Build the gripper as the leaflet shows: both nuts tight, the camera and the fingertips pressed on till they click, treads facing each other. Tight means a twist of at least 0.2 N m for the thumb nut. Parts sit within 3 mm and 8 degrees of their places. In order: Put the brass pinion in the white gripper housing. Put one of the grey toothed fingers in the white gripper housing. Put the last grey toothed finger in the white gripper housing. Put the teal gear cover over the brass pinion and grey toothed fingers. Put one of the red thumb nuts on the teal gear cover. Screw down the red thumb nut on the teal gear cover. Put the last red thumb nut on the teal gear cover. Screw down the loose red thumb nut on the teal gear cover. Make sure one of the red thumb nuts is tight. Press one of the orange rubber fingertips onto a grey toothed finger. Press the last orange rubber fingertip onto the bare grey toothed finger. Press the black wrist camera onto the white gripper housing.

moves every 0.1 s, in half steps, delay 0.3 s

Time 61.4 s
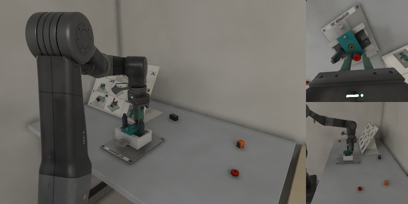C522 R485599441500600500445500584033e454508360

R499500499500480500500
hold
R501498499500500500480
hold
hold
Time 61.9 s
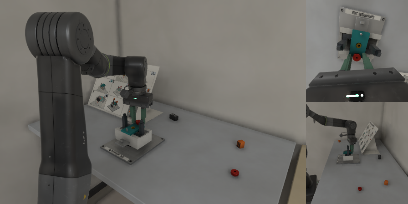C522 R485599441500600500408500539033e454508360

hold
hold
hold
R499500499501508501500
R499500499501546501500
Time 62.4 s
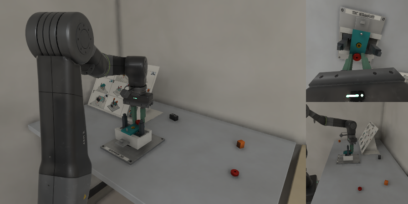C522 R486599441500600500408500539025e454508360

R499500499500588500500
R499500499500604500500
R499500499500608500500
R499500499500608500500
R499500499501608501500
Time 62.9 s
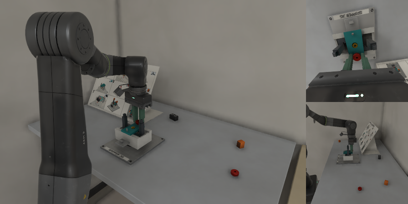C522 R486599441500600500442500582025e454508360

R499500499501608501500
R499500499500608500500
R499500499501608501500
R499500499501608501500
R499500499500608500500
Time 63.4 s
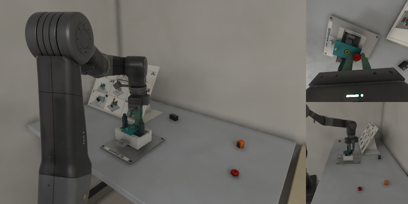C522 R486599441500600500532500595025e454508360

R499500499500610500500
R499500499501610501500
R499500499501608501500
R499500499500608503500
R499500499500608503500
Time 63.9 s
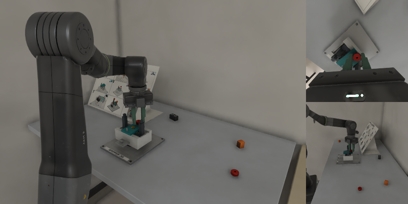C522 R486599441500600501600500509025e454508360

R499500499501608501500
R499500499501608501500
R499500499501608501500
R499500499501608501500
R499500499501608501500
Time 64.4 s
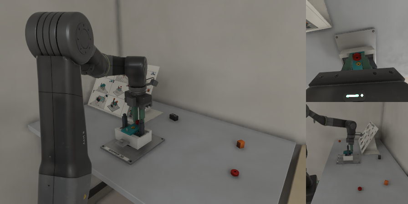C522 R486599441500600500567500425025e454508360

R499500499501608501500
R499500499501608501500
R499500499501610501500
R499500499501610501500
R499500499501608501500
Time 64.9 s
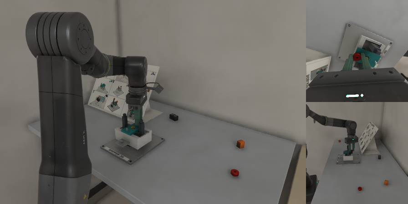C522 R486599441500600500469500405025e454508360

R499500499501608501500
R499500499500600500514
R499500499500562500508
hold
hold
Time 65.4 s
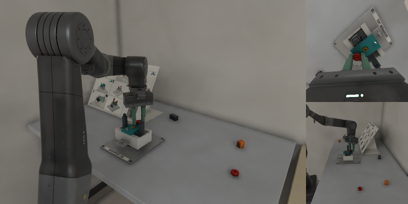C522 R486599441500600500402500478025e454508360

hold
hold
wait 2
R501498499500454500500
R501498499501408499500
R499500499501394499500
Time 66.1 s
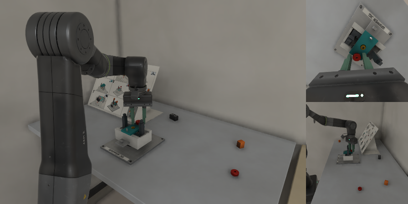C522 R485599441500600500400500496033e454508360

R499498499500392500500
R499498499500392500500
R500500497500392500500
R500500497500392500500
R501498499500392500500
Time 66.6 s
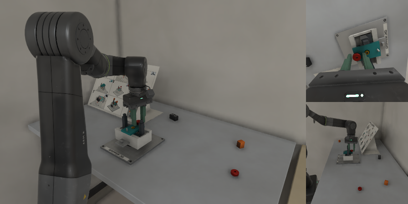C522 R485599441500600501439500421033e454508360

R500498500500392500500
R499500499500392500500
R499500499501392499500
R500498500501392499500
R501498499500392500500
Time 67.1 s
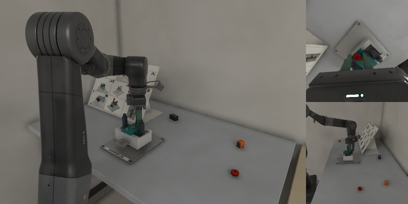C522 R486599441500600500527501404033e454508360

R500500497500392500500
R499500499501392499500
R499498499500392497500
R500498497499392499500
R500498500500392500500
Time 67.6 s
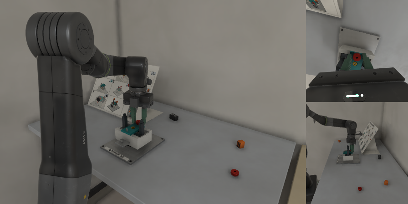C522 R486599441499600501597501475033e454508360

R500500500500392500500
R500500497501392499500
R500498497501392499500
R500498497500392500500
R500500500500392500500
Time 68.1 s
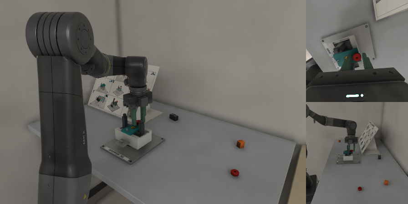C522 R485599441500600500570500571033e454508360

R500500500500392500500
R499498499501392499500
R499498499501392499500
R500498497500392500500
R501500499500400500500
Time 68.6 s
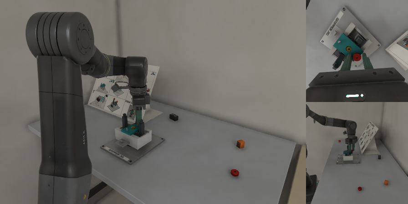C522 R486599441500600500474500597033e454509360

R500500500500438500500
hold
hold
R500498497501500499480
hold
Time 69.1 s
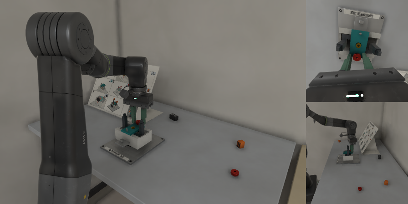C522 R485599441500600500408500539033e454509360

hold
hold
hold
hold
R500500500500508500500
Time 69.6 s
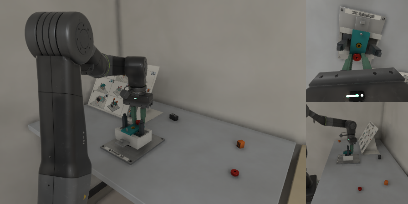C522 R486599441500600501408500539025e454508360

R500500500500546500500
R500500500500588503500
R500500500500604503500
R500500500500608500500
R500500500500608500500
R499500499500608500500
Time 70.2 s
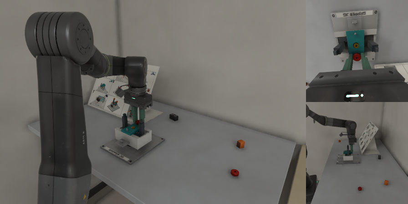C522 R485599441500600500427500569025e454508360

R500500497500608500500
R500500497500608500500
R500500497500608500500
R500500497500608500500
R500500497501608501500
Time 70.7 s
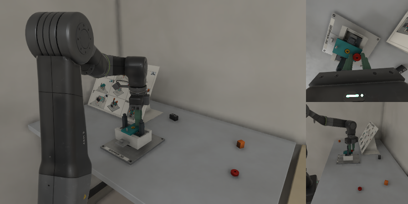C522 R485599441500600500522500598025e454508360

R500500497501610501500
R500500497499610501500
R500500497499608501500
R500500497500608503500
R499500499501608501500
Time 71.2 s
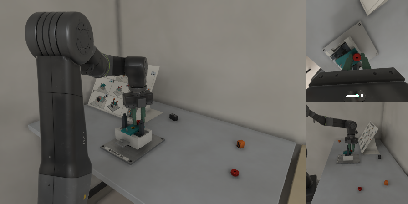C522 R486599441500600501598500519025e454508360

R499500499501608501500
R499500499500608503500
R499500499500608503500
R499500499501608501500
R499500499500608500500
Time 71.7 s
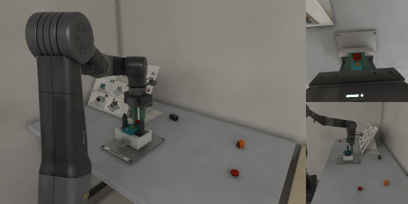C522 R486599441500600500574500432025e454508360

R499500499501608501500
R499500499501608501500
R499500499500608500500
R499500499500608500500
R499500499500610500500
